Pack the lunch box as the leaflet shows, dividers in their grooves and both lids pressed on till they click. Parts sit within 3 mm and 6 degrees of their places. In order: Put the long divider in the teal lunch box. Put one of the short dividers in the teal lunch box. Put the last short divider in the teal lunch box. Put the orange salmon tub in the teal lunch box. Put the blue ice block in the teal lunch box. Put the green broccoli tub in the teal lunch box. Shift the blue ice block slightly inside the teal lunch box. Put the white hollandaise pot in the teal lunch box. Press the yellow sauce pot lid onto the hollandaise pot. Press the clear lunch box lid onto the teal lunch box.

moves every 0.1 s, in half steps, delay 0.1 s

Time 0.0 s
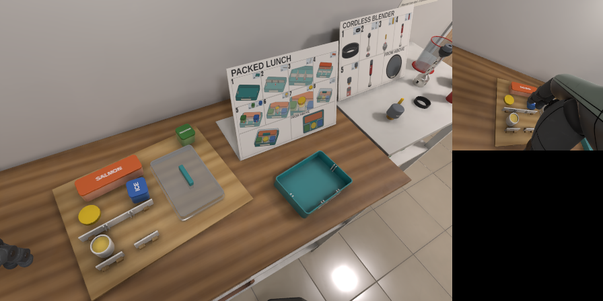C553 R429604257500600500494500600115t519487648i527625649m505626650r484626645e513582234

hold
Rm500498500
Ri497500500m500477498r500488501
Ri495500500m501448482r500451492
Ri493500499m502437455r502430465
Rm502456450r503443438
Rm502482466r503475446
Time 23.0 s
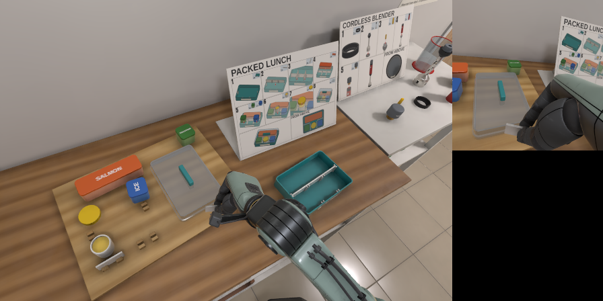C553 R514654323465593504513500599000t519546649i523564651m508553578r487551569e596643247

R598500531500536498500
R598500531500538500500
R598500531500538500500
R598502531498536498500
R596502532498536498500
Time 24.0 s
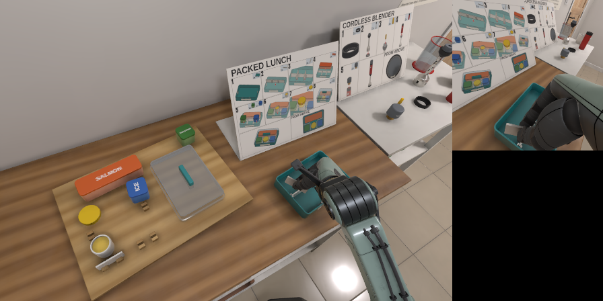C553 R568654341473593524573504568000t519546649i523564651m508553578r487551569e604643240

R596504532500536500500
R596506532500536500500
R587514529500534498500
R573524525500528498500
R545530515500518498500
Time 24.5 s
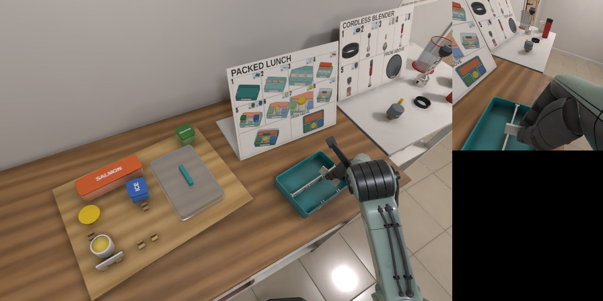C553 R593658349480593530590505543000t519546649i523564651m508553578r487551569e603643242

R519530507
R504518501502504498500
R502506500
hold
hold
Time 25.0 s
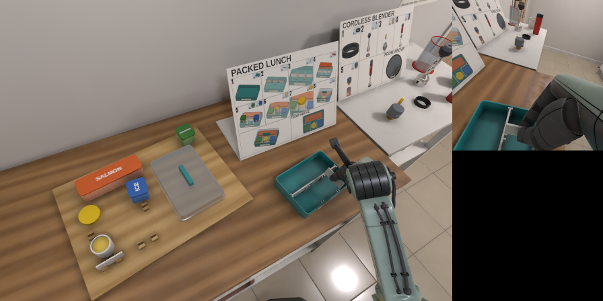C553 R596662350482593532592504539000t519546649i523564651m508553578r487551569e603643241

R498504500499498496500
R498506498501496492500
R499508496500494490500
R499510496499494492500
R500512498499498496500
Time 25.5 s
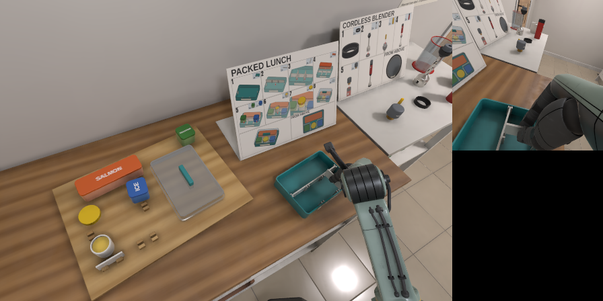C553 R596663350487594531591499542000t519546649i523564651m508553578r487551569e604643240

R500516500
R500520500
R500522498
R500526498
R502526498
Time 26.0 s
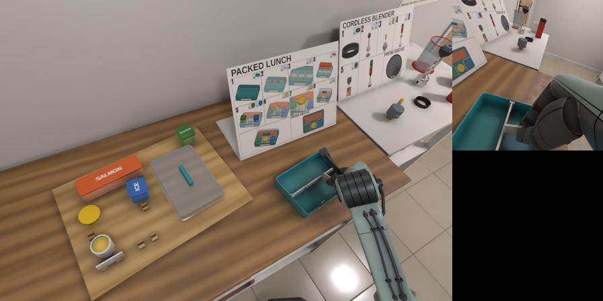C553 R595669350488594531591498542000t521546649i523564651m508553578r487551569e604643238

R502518500
R500512500
R500506500
hold
hold
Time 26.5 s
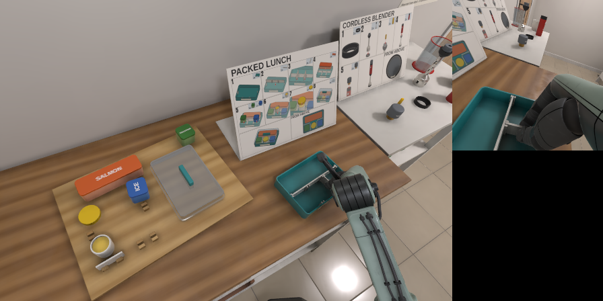C553 R595672349488594531591498542000t521546649i523564651m508553578r487551569e605643237

Rt501505499i500496499
Rt499500500i500501500
Rt500499500
hold
Rt501500499i500502500
Rt501500499i500504500
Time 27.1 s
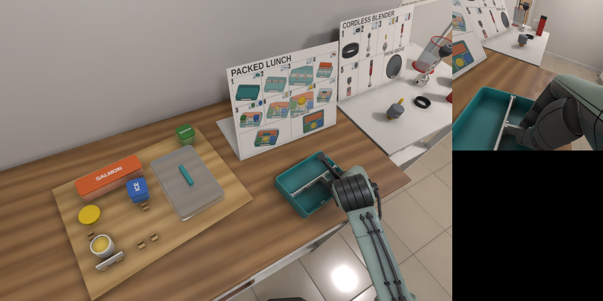C553 R596672349488594531591498542000t520543650i523563651m508553578r487551569e605643237

Rt500497499i498512501m500500501
Rt500494499i498514499m500499505r500498505
Rt499493499i497518499m500500507r500498507
Rt499497500i499506498m500500507r500498507
Rt500501500i500499500m500500503r500499505
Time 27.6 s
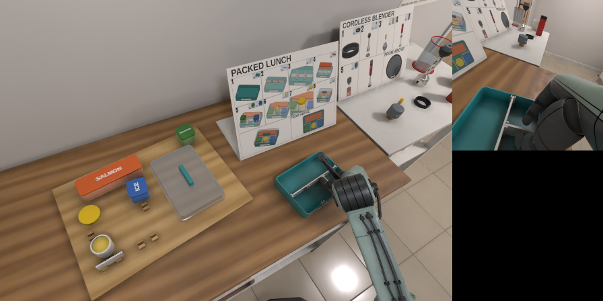C553 R595672349488594531591498542010t520536648i521579650m508553585r487549576e605643237

Rt500502500m500500503
Rr500500502
Rm500500503
R500492500
R500476500
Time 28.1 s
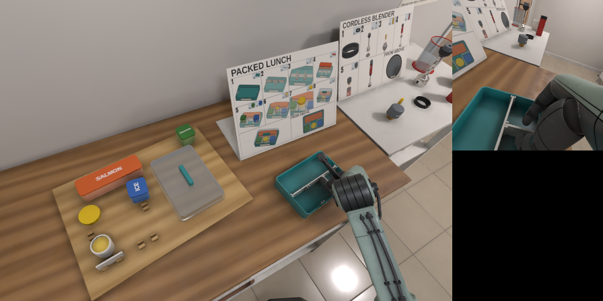C553 R595671349488594531591498542006t520538649i521574650m508553589r487549579e605643237

R494454499502498500500
R483434495504494499500
R461432484506488501500
R433446472510480502500
R414466465516474502500
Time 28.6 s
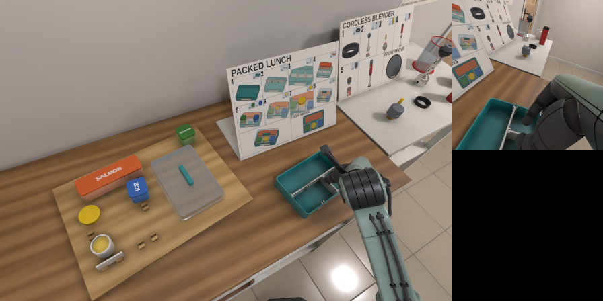C553 R586656346484592535586496550006t520538648i521574650m508553589r487549580e605643237

R405486462519470503500
R403498460517468505500
R401502461515468508500
R401502463511468506500
R401504463509468507500
